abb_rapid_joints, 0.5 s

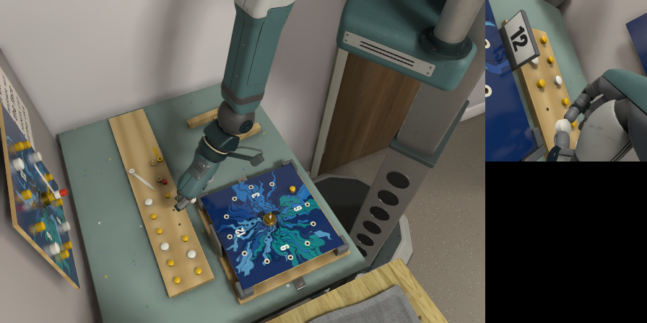R joints -70 68 97 -28 -23, 260 547 58, 27 4 -96, 3 100 5, 6, tips 17 32 106, 18 62 107, 6 44 67. Torso joints 868. Base. Camera -119 861 840, 35 -48 -80, -81 -59 -1
MoveAbsJ [-69.8,68.4,97.4,-28.1,-23.1], vmax, fine, tool0;
g_MoveTo 5.6;
Set_thumb [17.2,32.1,106.4];
Set_index [17.9,61.6,107.3];
Set_middle [6.5,43.8,67.4];
Set_torso [868.3];
Set_base [0.0,0.0,0.0];

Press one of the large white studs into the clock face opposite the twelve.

MoveAbsJ [-77.4,61.7,116.8,-40.8,-22.9], vmax, fine, tool0;
g_MoveTo 2.9;
Set_thumb [17.3,33.8,105.8];
Set_index [17.9,59.7,106.5];
Set_middle [6.5,43.8,68.4];
Set_base [0.1,0.0,0.0];
